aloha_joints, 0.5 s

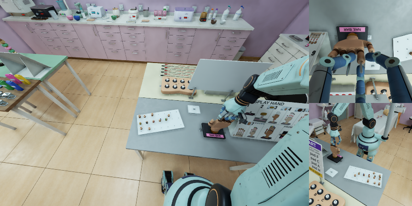R joints 24 15 115 6 44 -87, 377 -166 222, -1 2 -100, 52 86 2, 24, tips 0 -20 146, 17 10 146, -17 10 146. Torso joints 282. Base. Camera 45 216 763, 59 5 -81, 9 -100 0
[0.420, 0.263, 2.013, 0.102, 0.765, -1.520, 0.17, 0.000, -0.020, 0.146, 0.017, 0.010, 0.146, -0.017, 0.010, 0.146, 0.282, 0.000, 0.000, 0.000]

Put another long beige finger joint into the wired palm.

[0.421, 0.239, 2.003, 0.098, 0.799, -1.517, 0.19, 0.000, -0.021, 0.146, 0.019, 0.011, 0.146, -0.019, 0.011, 0.146, 0.282, 0.000, 0.000, 0.000]
